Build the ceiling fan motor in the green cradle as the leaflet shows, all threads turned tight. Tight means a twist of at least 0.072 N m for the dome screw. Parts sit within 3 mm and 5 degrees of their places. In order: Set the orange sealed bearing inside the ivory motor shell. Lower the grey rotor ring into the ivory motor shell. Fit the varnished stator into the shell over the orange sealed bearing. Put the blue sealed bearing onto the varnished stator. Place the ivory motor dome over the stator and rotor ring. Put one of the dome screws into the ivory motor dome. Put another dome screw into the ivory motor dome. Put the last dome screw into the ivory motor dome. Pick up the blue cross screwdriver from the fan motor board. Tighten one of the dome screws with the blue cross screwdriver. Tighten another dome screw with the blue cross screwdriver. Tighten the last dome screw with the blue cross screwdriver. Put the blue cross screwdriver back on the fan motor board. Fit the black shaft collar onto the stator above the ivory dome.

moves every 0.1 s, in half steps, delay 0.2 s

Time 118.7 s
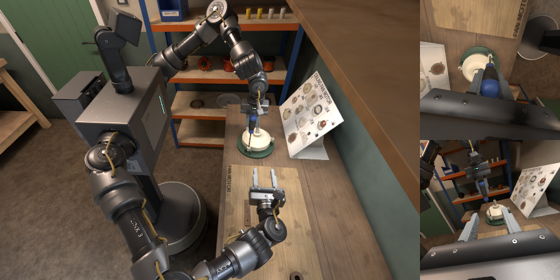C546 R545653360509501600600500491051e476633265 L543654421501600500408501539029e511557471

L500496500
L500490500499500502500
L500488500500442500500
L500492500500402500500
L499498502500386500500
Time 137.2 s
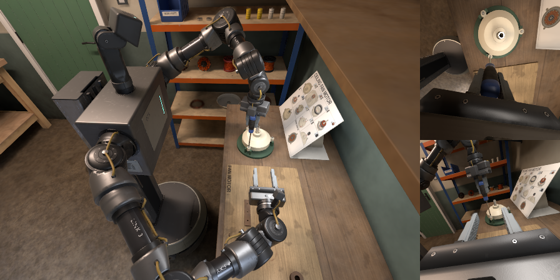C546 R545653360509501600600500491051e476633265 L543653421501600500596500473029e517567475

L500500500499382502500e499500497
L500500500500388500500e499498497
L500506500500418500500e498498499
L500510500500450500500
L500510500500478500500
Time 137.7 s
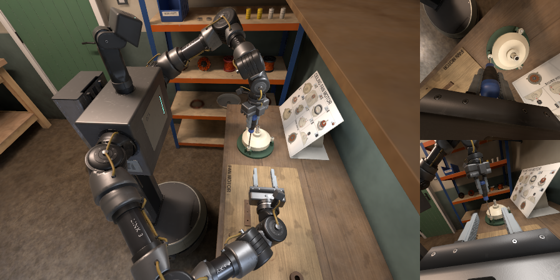C546 R545653360509501600600500491051e476633265 L543654421500600501578499563029e517567475

L499504502500492500500
hold
hold
hold
L500502500500546500500
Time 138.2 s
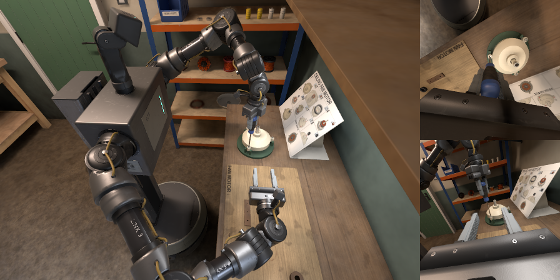C546 R545653360509501600600500491051e476633265 L543655421500600500571500571029e517568475

L498502499500590500500e491482492
L498502499500612500500
L498502499502612501500
L500502500502612501500e488480488
L499502502502612501500
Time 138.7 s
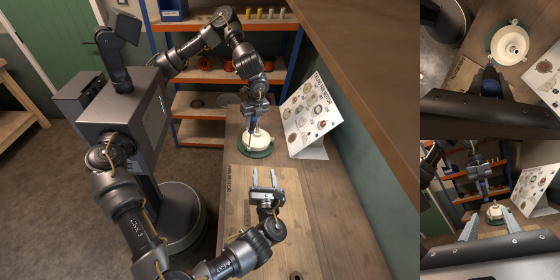C546 R545653360509501600600500491051e476633265 L543655421501600500600499508029e515564474

L499502502500612500500
L499502502500612500500e487480490
L499502502502610501500
L500502500502612501500
L500502500502612501500e497496497
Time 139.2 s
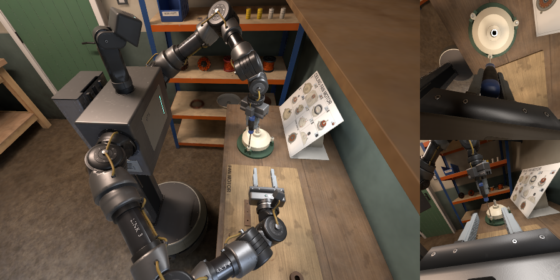C546 R545653360509501600600500491051e476633265 L543655421501600500560499420029e512559471

L499502502500612500500
L499502502500612500500e504506506
L499502502500612500500
L501502503500610500500e503506503
L502502501502610501500
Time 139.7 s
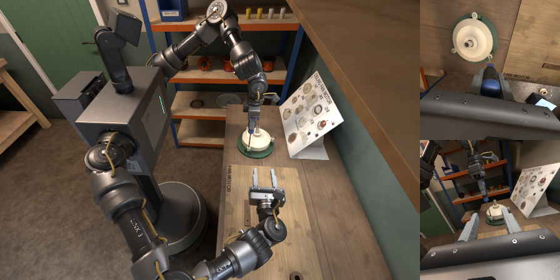C546 R545653360509501600600500491051e476633265 L543655421501600500464500407029e511558471

L502502501502612501500e503502499
L502502501500612500500
L502502501500612500500e505506504
L502502501500612500500
L502502501500612500500e501502498
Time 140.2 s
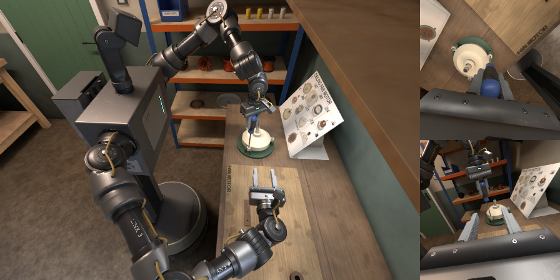C546 R545653360509501600600500491051e476633265 L543655421501600500402501480029e511558471

L500502500500610500500e504506502
L500502500502610501500
L500502500502602501500e506506501
L500496500
L502490501499498502500
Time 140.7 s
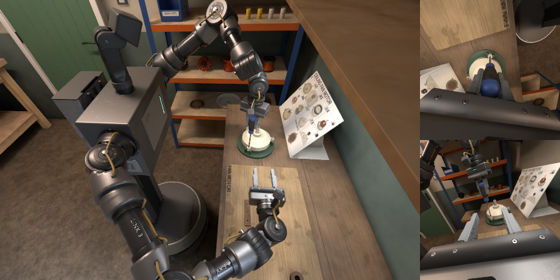C546 R545653360509501600600500491051e476633265 L543655421501600500429501570029e511558471

L501490503499442502500
L499494502500404500500
L498498499500388500500
L498498499498384499500
L499500502498384499500
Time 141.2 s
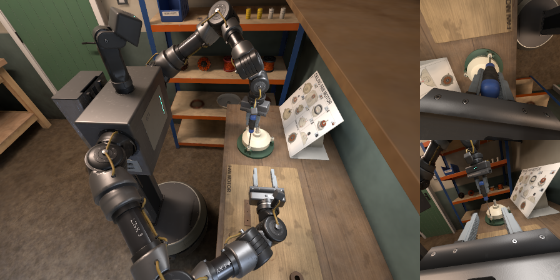C546 R545653360509501600600500491051e476633265 L543653421500600500404500526029e513561473

L499500502500384500500
L500500500500384500500e506512501
L498498499500384500500e503504499
L498498499500384500500
L498500499500384500500
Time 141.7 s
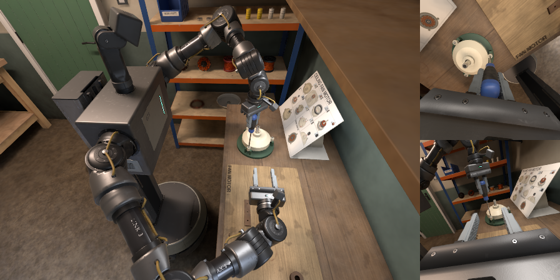C546 R545653360509501600600500491051e476633265 L543653421501600500429500430029e516565475

L499502502500384500500e503508499
L500500500500384500500e497496497
L498498499500382500500
L498498499500384500500e499498497
L500500500500384500500
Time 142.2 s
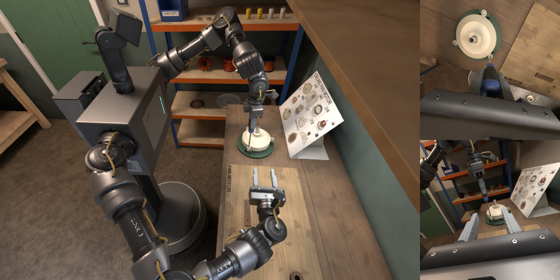C546 R545653360509501600600500491051e476633265 L543653421501600500525500403029e517567476

L500498500500384500500e497496497
L501500498498384499500e498496499
L499500497500384500500e500498500
L500500500500384500500e499496497
L500498500500384500500
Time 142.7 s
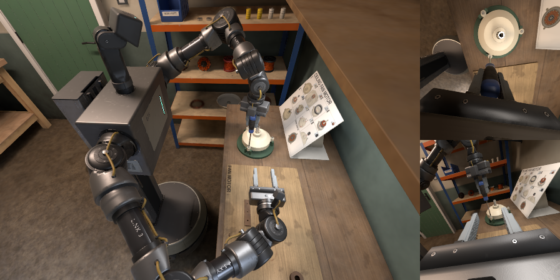C546 R545653360509501600600500491051e476633265 L543654421500600500596500473029e517567475

L500498500500382500500e499500502
L500500500498390499500e499500502
L500506500498416499500
L499510502500450500500
L499510502500478500500
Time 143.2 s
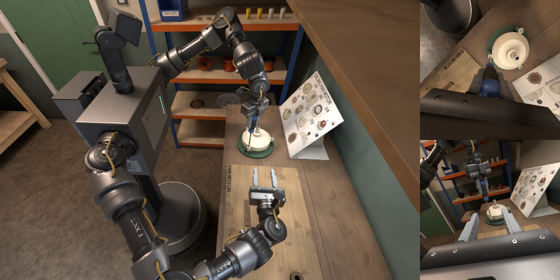C546 R545653360509501600600500491051e476633265 L543654421501600500578499563029e517568475

L500504500
hold
L500502500499500502500
hold
hold
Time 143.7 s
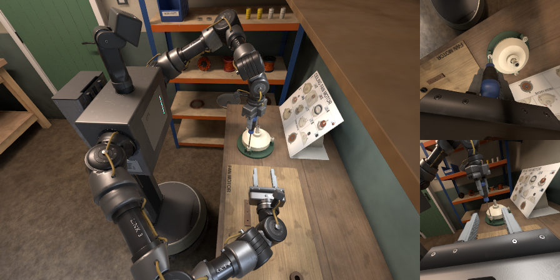C546 R545653360509501600600500491051e476633265 L543655421500600500571499570029e518569475

L498502499500544500500e493488495
L498502499500590500500
L498502499500612500500
L498502499502612501500e489482491
L499502502502612501500
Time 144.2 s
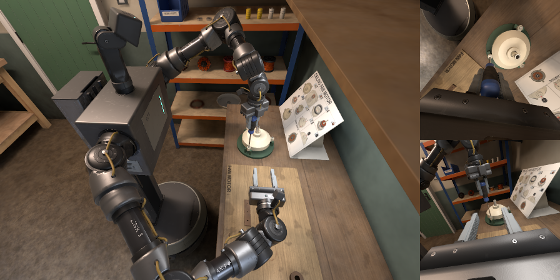C546 R545653360509501600600500491051e476633265 L543655421501600500596499528029e516566475

L499502502500612500500e489480491
L499502502500612500500
L499502502502612501500
L500502500502612501500e487480485
L500502500502610501500
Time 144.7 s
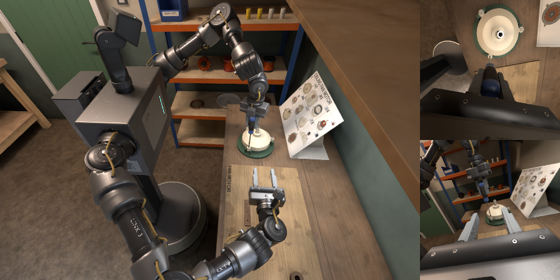C546 R545653360509501600600500491051e476633265 L543655421501600500574499433029e513561473

L497502501500610500500
L499502502500612500500e496496498
L499502502500614500500
L501502503502612501500e504504502
L500502500502612501500
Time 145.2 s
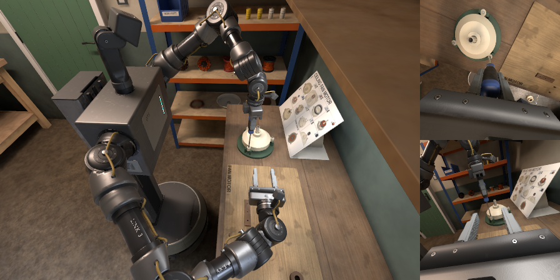C546 R545653360509501600600500491051e476633265 L543655421501600500484500401029e511558471

L502502501502612501500e502504501
L501502503500612500500
L501502503500606500500e503504503
L500500500500478500500e503502499
hold
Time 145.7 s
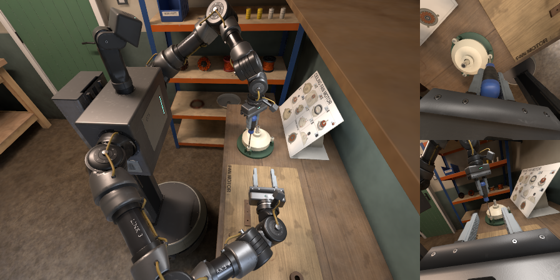C546 R545653360509501600600500491051e476633265 L543655421501600499409501458029e511558471

R500502500
hold
hold
L500500500500502500500
L500500500500506500500
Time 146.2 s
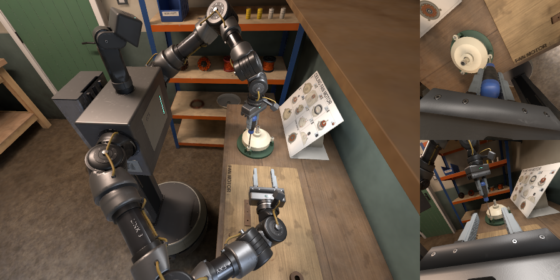C546 R545653360509501600600500491051e476633265 L543655421501600500424501435029e511558471

L500498500500512500500
L500496500500512500500
L499490502
L498482504500496500500
L497472507500468500500
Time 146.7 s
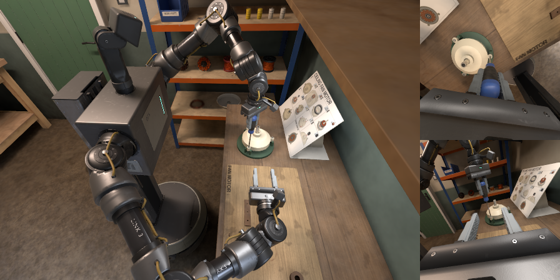C546 R545653360509501600600500491051e476633265 L543654421501600500419501441029e511557471

L493468510500438500500
L488472517500414500500
L485480524499400502500e496498533
L483486530499394502500e497502538
L484488532500392500500e500506541
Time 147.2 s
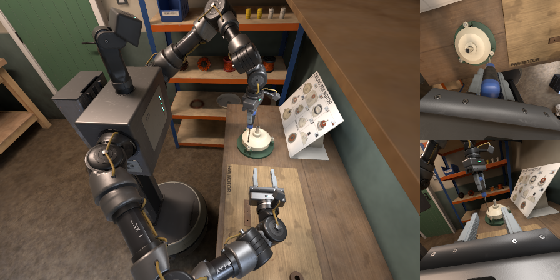C546 R545653360509501600600500491051e476633265 L541648425501600500465500407029e509556477

L486494533500392500500e501510542
L487496534500392500500e500510539
L489498535499392502500e500510539
L493496536499392502500e500512539
L497498538500392500500e499512537
